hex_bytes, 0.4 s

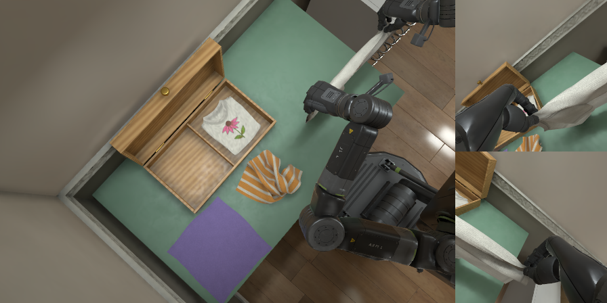R 450 1045 525, 1 100 0, -75 1 66, 0, tips 16 37 125, 22 51 126, 5 51 127, -12 47 122, -28 49 109. L 255 1045 301, 0 100 -1, 75 -1 -66, 0, tips 16 -37 126, 22 -52 126, 8 -52 126, -12 -47 122, -27 -49 109. Base. Camera 2115, 0 99 15, 100 0 0

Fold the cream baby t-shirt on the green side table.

80795F9647F78127FEFFF8008008008008008008008008008008008008008008007FE69A968800800800FED800800800800800800800800800800800800800800800800800800
